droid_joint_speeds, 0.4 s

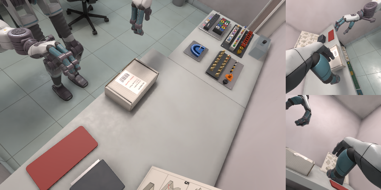R joints -8 28 -5 130 -79 -21 98, 555 -262 971, 91 0 -42, 42 0 91, 70, tips 21 13 153, 30 103 154, 6 103 154. L joints 82 41 -60 113 77 -76 -17, 636 50 1074, 12 12 -99, -20 98 10, 70, tips 21 -13 153, 30 -103 155, 6 -103 155. Torso joints 517. Base. Camera 926 -480 1498, -18 50 -85, 80 58 18

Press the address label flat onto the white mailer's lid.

done
